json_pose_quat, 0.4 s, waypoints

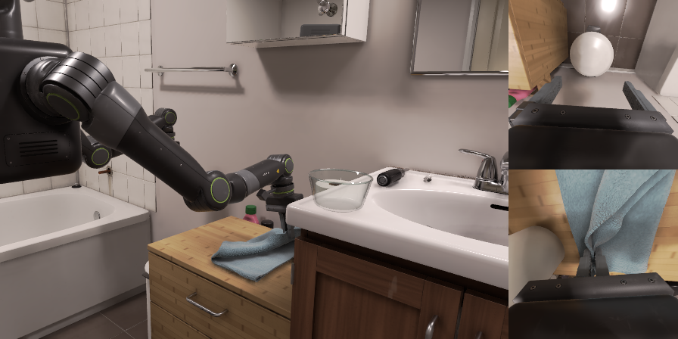R 656 -333 54, 8 -16 -98, 1 99 -16, 7. L 641 235 156, 0 0 -100, 0 100 0, 110. Camera -243 -932 479, 75 62 -21, 64 -77 3
{"right": {"position": [0.656, -0.333, 0.054], "rotation": [0.038, 0.000, 0.996, -0.082], "gripper": 0.007}, "left": {"position": [0.641, 0.235, 0.156], "rotation": [0.001, 0.000, -1.000, -0.001], "gripper": 0.110}}

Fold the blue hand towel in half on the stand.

{"right": {"position": [0.658, -0.352, 0.043], "rotation": [0.054, -0.001, 0.989, -0.137]}}
